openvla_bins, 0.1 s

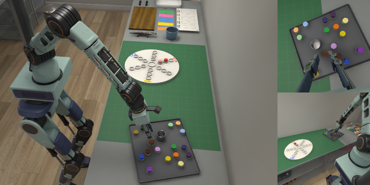R 52 186 1194, 30 68 67, 4 70 -72, 35. Base. Camera 1867, 0 -72 -69

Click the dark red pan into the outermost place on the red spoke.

125 139 121 129 129 130 66 128 128 128
